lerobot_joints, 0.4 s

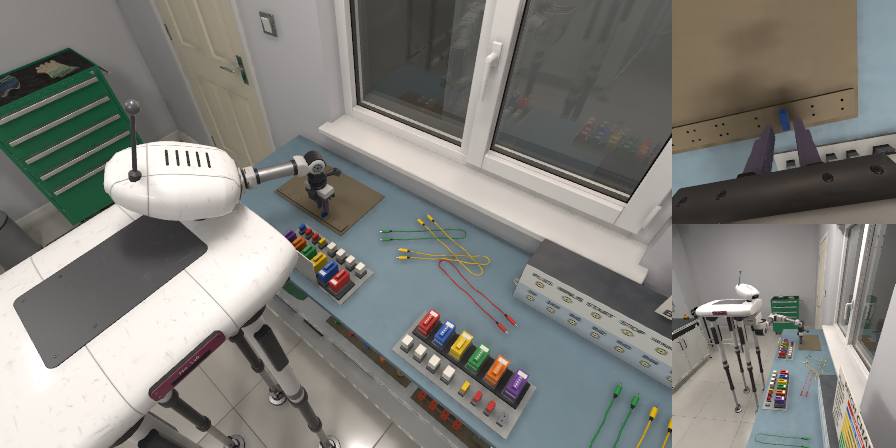R joints -83 94 96 109 88 83 -24, 657 233 66, 1 0 -100, -1 -100 0, 26. Torso joints 596. Base. Camera 6 -587 1127, 43 51 -75, 67 -73 -10
{"j1.pos": -83.4, "j2.pos": 94.2, "j3.pos": 95.7, "j4.pos": 108.8, "j5.pos": 88.0, "j6.pos": 82.9, "j7.pos": -24.4, "grip.pos": 23, "t1.pos": 596.4, "forward.pos": 0.0, "left.pos": 0.0, "turn_left.pos": 0.0}

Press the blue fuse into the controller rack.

{"j1.pos": -83.3, "j2.pos": 93.8, "j3.pos": 96.3, "j4.pos": 108.8, "j5.pos": 88.6, "j6.pos": 82.5, "j7.pos": -24.5, "grip.pos": 23, "t1.pos": 596.4, "forward.pos": 0.0, "left.pos": 0.1, "turn_left.pos": 0.0}
